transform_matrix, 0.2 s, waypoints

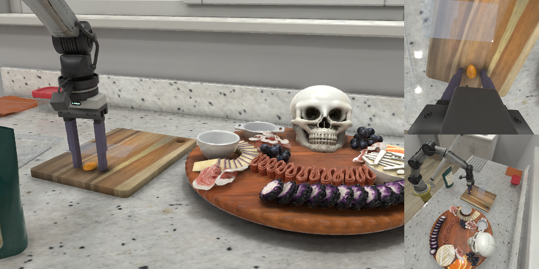R 333 393 940, 6 6 -100, 63 -77 0, 42. Camera 49 -305 1243, 60 74 -32, 78 -63 0
matrix: 0.772 0.632 0.063 0.333 0.629 -0.775 0.058 0.393 0.085 -0.005 -0.996 0.940; gripper: 0.042

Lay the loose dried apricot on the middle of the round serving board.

matrix: 0.772 0.632 0.064 0.333 0.630 -0.775 0.058 0.392 0.086 -0.005 -0.996 0.940; gripper: 0.026
